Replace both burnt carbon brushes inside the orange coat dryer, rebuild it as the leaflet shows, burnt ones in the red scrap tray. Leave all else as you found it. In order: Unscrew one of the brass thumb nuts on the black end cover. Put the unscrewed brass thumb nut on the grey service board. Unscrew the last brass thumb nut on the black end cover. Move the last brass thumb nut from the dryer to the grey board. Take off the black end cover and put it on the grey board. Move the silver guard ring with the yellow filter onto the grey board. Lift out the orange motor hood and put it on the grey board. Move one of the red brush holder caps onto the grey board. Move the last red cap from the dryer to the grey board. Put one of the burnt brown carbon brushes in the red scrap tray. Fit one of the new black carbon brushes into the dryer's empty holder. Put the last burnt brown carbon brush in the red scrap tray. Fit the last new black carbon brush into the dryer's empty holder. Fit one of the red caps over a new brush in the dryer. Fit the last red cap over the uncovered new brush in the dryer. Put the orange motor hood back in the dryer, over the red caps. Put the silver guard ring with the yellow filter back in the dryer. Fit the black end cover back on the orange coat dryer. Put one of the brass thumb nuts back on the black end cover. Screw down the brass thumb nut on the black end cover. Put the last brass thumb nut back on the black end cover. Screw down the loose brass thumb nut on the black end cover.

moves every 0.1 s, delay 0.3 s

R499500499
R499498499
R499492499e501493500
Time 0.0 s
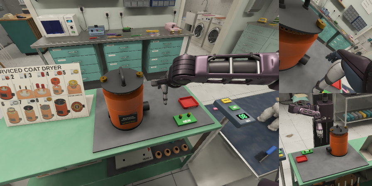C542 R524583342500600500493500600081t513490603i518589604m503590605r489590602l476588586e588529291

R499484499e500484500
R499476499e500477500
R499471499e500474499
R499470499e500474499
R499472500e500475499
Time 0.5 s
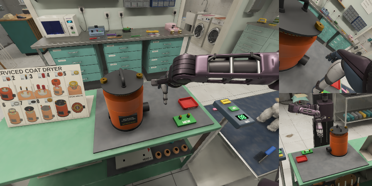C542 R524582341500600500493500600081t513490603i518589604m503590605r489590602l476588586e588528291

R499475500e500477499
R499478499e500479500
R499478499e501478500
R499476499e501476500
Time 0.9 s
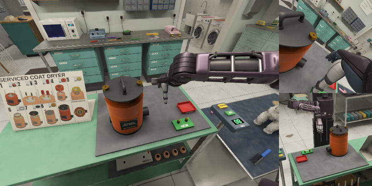C541 R524581342500600500493500600081t513490603i518589604m503590605r489590602l476588586e588528291

R499475499e500475500
R499477499e500476500
R499484499e500481501
hold
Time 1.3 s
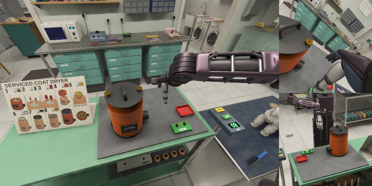C542 R524581342500600500493500600081t513490603i518589604m503590605r489590602l476588586e588527291

hold
hold
hold
hold
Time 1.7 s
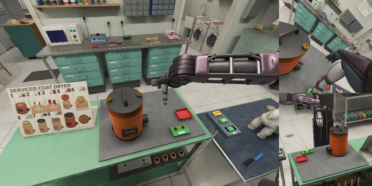C541 R525583342500600500493500600081t513490603i518589604m503590605r489590602l476588586e588530291

B500500501
B503498511
B509494528
B514491545
B517489556
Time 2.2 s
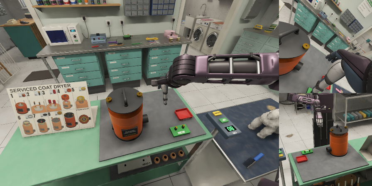C541 R525582342500600500493500600081t513490603i518589604m503590605r489590602l476588586e588529292

B518489559
B517490554
B513492541
B506496521
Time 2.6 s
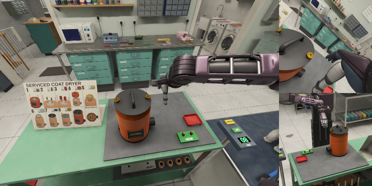C542 R525583342500600500493500600081t513490603i518589604m503590605r489590602l476588586e587529294

hold
hold
hold
R499500501
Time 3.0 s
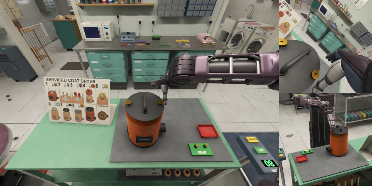C542 R524583341500600500493500600081t513490603i518589604m503590605r489590602l476588586e588529290

hold
hold
hold
hold
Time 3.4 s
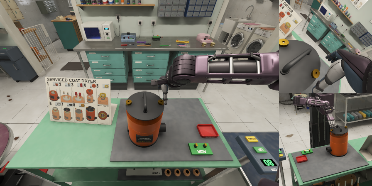C541 R524582342500600500493500600081t513490603i518589604m503590605r489590602l476588586e588529291

hold
Ri501500500r500489501l500497502
Rm501500500r500467495l501480506
Ri502500500m502500500r501449473l505453495
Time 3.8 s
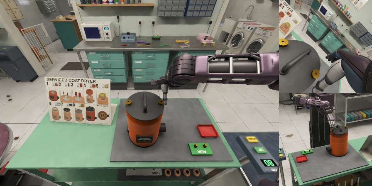C541 R524582342500600500493500600081t513490603i518589604m503590605r489590602l476588586e588529291

Rr502457459l506449470
Rr502479461l504469461
Rr501495481l501493471
Rl500500490
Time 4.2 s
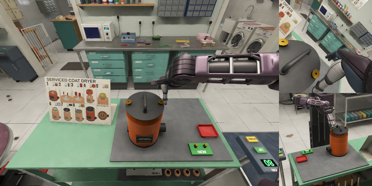C542 R524582342500600500493500600081t513490603i520589604m505590605r491538578l481540580e588529291

Rt500502501i500498501m500498500r500501497l500500496
R490496499500508500500t500512501i500485501m500488500r500501497e486488506
R478491498500518500500i500486501m500488500e467471512
R465488498500527500500t500513500i500489500m500488500e444456516
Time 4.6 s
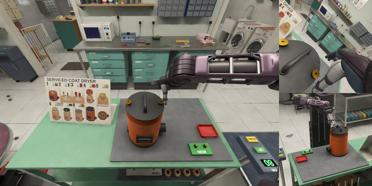C542 R524582342500600500493500600081t513491604i520588605m505588605r492534557l482532551e588529291

R458488498500532499500t500511500i500491500m500488500e429452513
R455490499500535499500i500495500m500491500e417454508
R455493499500535499500t501516499i500493499m500493499r500500499l501501499e412462501
R456495498500535500500t500505500m500496500e412472495
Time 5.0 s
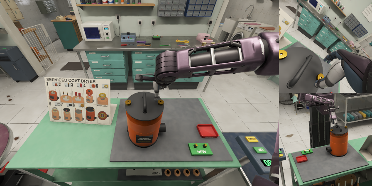C542 R513579341500600499524501597055t513505604i520572606m505574605r492534556l482532551e569515296

R456497498501534500500t501515498i500492499m500492499r500500499e415485492
R459498498501530500500t499497500i500499500m500499500e431499495
R466500498500524500500r500500501e446506496
R479501498500515500500e465505496
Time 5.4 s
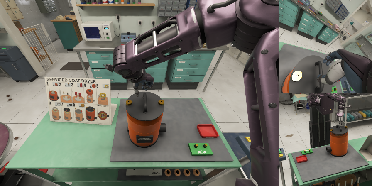C541 R497577341500600500566500575035t513517604i520564605m505565605r492534555l482533550e536504296

R491500499500507500500e483501496
Re496500498
hold
hold
